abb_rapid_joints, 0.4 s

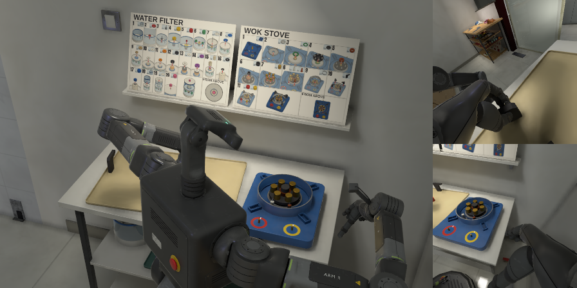R joints 80 52 -75 97 -76 61 -163, 478 -136 200, -35 36 -86, 83 55 -11, 96, tips 15 -12 123, 21 106 124, 4 106 125, -13 107 122, -28 104 102. L joints 64 92 -87 121 96 -103 -129, 159 456 75, -7 23 -97, 96 29 1, 9, tips 15 -35 124, 23 -59 125, 6 -59 125, -10 -41 59, -21 -40 53. Torso joints 300. Base. Camera -543 -887 1309, 48 68 -56, 82 -57 0
T_ROB_R: MoveAbsJ [80.5,51.7,-75.1,96.6,-76.4,60.6,-162.8], vmax, fine, tool0;
T_ROB_R: g_MoveTo 96.0;
T_ROB_R: Set_thumb [15.0,-12.0,123.1];
T_ROB_R: Set_index [21.1,105.6,124.2];
T_ROB_R: Set_middle [4.0,106.3,125.3];
T_ROB_R: Set_ring [-12.5,106.7,121.6];
T_ROB_R: Set_little [-28.1,104.4,102.2];
T_ROB_L: MoveAbsJ [63.7,92.5,-86.7,120.8,96.1,-102.5,-129.2], vmax, fine, tool0;
T_ROB_L: g_MoveTo 8.9;
T_ROB_L: Set_thumb [15.3,-34.9,124.1];
T_ROB_L: Set_index [23.1,-58.9,125.0];
T_ROB_L: Set_middle [6.3,-58.7,125.2];
T_ROB_L: Set_ring [-9.5,-40.7,58.5];
T_ROB_L: Set_little [-21.2,-39.9,53.0];
Set_torso [300.2];
Set_base [0.0,0.0,0.0];

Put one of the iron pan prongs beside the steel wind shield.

T_ROB_L: MoveAbsJ [67.0,90.6,-81.9,116.4,106.5,-105.7,-118.8], vmax, fine, tool0;
T_ROB_L: g_MoveTo 0.0;
T_ROB_L: Set_thumb [17.2,-53.8,117.0];
T_ROB_L: Set_index [22.5,-50.1,121.4];
T_ROB_L: Set_middle [5.6,-49.1,120.8];
T_ROB_L: Set_ring [-10.5,-41.9,56.1];
T_ROB_L: Set_little [-21.1,-40.7,52.1];
